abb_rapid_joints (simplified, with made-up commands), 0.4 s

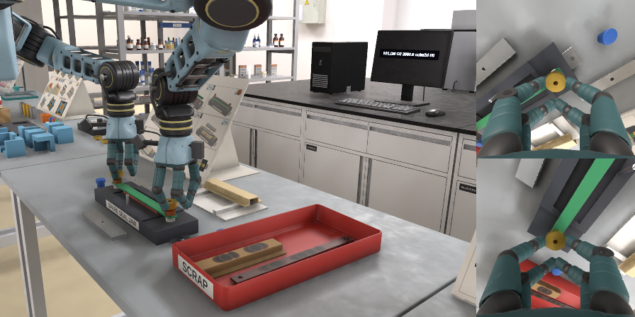R joints 87 40 -121 117 -108 62 -130, 362 -139 920, 0 0 -100, 85 53 -1, 21, tips 19 -19 130, 19 18 131, -19 4 125, -19 -5 125. L joints 60 40 -91 113 -120 81 130, 368 109 919, 0 0 -100, 58 81 0, 21, tips 18 19 130, 19 -19 130, -19 -5 126, -19 5 126. Torso joints 830. Base. Camera -53 -843 1232, 60 75 -27, 78 -62 0
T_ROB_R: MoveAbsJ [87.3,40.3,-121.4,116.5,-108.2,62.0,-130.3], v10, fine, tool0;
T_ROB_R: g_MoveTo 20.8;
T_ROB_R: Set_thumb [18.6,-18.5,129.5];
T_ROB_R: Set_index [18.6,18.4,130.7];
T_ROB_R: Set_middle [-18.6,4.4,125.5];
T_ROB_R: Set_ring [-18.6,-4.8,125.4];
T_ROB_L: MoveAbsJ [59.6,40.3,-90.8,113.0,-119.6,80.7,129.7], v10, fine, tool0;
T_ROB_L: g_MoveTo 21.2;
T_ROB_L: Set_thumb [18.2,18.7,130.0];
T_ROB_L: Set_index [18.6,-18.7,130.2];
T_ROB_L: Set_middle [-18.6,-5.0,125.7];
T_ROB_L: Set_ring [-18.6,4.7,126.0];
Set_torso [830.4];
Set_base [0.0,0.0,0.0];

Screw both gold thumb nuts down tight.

T_ROB_R: MoveAbsJ [79.7,44.6,-114.6,120.7,-114.1,67.3,-61.2], v80, fine, tool0;
T_ROB_R: g_MoveTo 6.3;
T_ROB_R: Set_thumb [18.6,12.6,113.5];
T_ROB_R: Set_index [18.6,-25.4,98.8];
T_ROB_R: Set_middle [-18.6,-23.5,103.6];
T_ROB_R: Set_ring [-18.6,23.2,103.5];
T_ROB_L: MoveAbsJ [66.6,39.4,-99.9,116.2,-117.9,76.7,67.8], v100, fine, tool0;
T_ROB_L: g_MoveTo 6.2;
T_ROB_L: Set_thumb [19.0,-11.2,113.4];
T_ROB_L: Set_index [18.6,25.0,100.3];
T_ROB_L: Set_middle [-18.6,24.3,103.6];
T_ROB_L: Set_ring [-18.6,-24.5,102.8];
Set_base [0.1,0.1,0.0];
